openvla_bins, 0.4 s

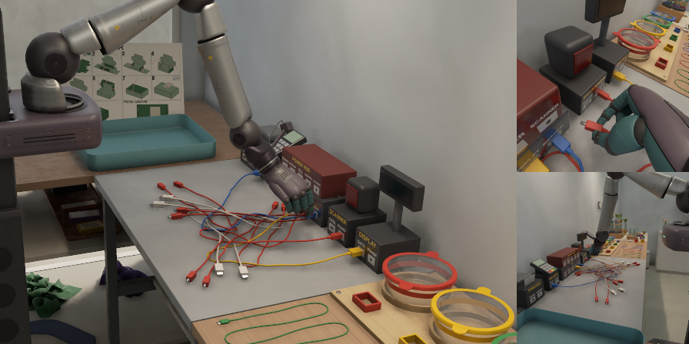R 112 94 1822, 29 76 58, 64 30 -71, 1, tips 15 35 125, 16 59 125, 6 45 63, -10 43 56, -22 42 51. Base. Camera 799, 4 -93 -36

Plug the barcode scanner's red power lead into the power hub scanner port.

119 113 137 127 157 141 0 129 130 127 129 126 127 128 128 128 128 128 128 128 128 128 128 128 128
